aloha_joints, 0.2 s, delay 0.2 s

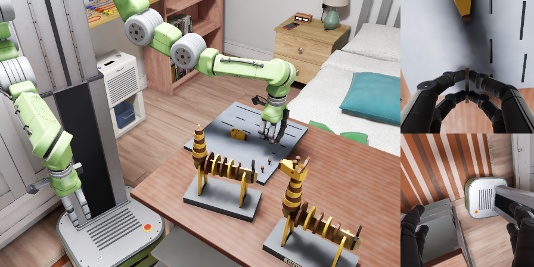R joints 4 -37 96 30 136 127 -48, 388 -194 92, -23 0 -97, -97 1 23, 126, tips 18 -74 147, 18 74 147, -18 74 147, -18 -74 147. L joints 27 25 34 35 36 -113 -72, 565 465 79, 0 0 -100, -13 99 0, 0, tips 19 7 145, 18 -8 146, -18 -7 146, -18 8 146. Torso joints 800. Base. Camera 1160 -315 855, -62 48 -62, 63 78 -3
[0.465, 0.431, 0.594, 0.603, 0.630, -1.973, -1.260, 0.00, 0.019, 0.007, 0.145, 0.018, -0.008, 0.146, -0.018, -0.007, 0.146, -0.018, 0.008, 0.146, 0.062, -0.652, 1.673, 0.520, 2.368, 2.211, -0.840, 1.00, 0.018, -0.074, 0.147, 0.018, 0.074, 0.147, -0.018, 0.074, 0.147, -0.018, -0.074, 0.147, 0.800, 0.000, 0.000, 0.000]

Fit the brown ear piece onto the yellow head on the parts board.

[0.482, 0.242, 0.711, 0.748, 0.693, -2.085, -1.521, 0.00, 0.019, -0.012, 0.134, 0.018, 0.021, 0.128, -0.018, 0.023, 0.127, -0.018, -0.022, 0.127, 0.062, -0.651, 1.672, 0.519, 2.369, 2.210, -0.840, 1.00, 0.018, -0.074, 0.147, 0.018, 0.074, 0.147, -0.018, 0.074, 0.147, -0.018, -0.073, 0.147, 0.800, 0.000, 0.000, 0.000]
